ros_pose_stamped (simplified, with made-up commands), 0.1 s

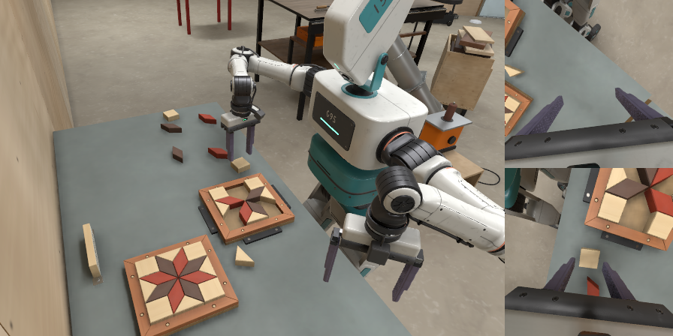R 348 -206 919, 0 0 -100, 98 22 0, 67. L 330 440 1028, 0 0 -100, -77 64 0, 128. Base. Camera 726 740 1657, -32 -72 -62, -92 38 4
right_pose: {position: {x: 0.3484, y: -0.2063, z: 0.9187}, orientation: {x: 0.624, y: 0.781, z: 0.001, w: 0.002}}
right_gripper: {position: 0.0672}
left_pose: {position: {x: 0.3298, y: 0.4401, z: 1.0278}, orientation: {x: 0.422, y: -0.906, z: -0.002, w: 0.001}}
left_gripper: {position: 0.1280}
base: {forward: 0.0000, left: 0.0000, turn_left: 0.000}

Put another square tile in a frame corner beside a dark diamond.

right_pose: {position: {x: 0.3496, y: -0.2071, z: 0.9127}, orientation: {x: 0.624, y: 0.781, z: 0.000, w: 0.003}}
left_pose: {position: {x: 0.3296, y: 0.4402, z: 1.0280}, orientation: {x: 0.422, y: -0.907, z: -0.002, w: 0.001}}
